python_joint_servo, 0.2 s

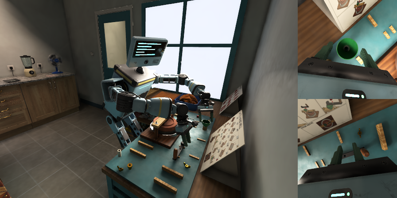R joints 126 39 -106 85 -98 69 57, 647 -263 129, 32 -5 -95, -15 -99 0, 31. L joints 123 27 -112 68 -68 47 -21, 683 141 97, 28 -38 -88, -81 -59 0, 86. Torso joints 393. Base. Camera 800 -944 651, -49 79 -35, 85 53 1
right.servo_j([2.207, 0.686, -1.858, 1.475, -1.714, 1.196, 0.993])
right.gripper.move(0.031)
left.servo_j([2.148, 0.478, -1.952, 1.190, -1.191, 0.822, -0.364])
left.gripper.move(0.086)
torso.move(0.393)
base.move(0.000, 0.000, 0.000)

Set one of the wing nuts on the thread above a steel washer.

right.servo_j([2.152, 0.678, -1.854, 1.322, -1.712, 1.150, 0.911])
left.servo_j([2.147, 0.478, -1.951, 1.189, -1.190, 0.822, -0.364])
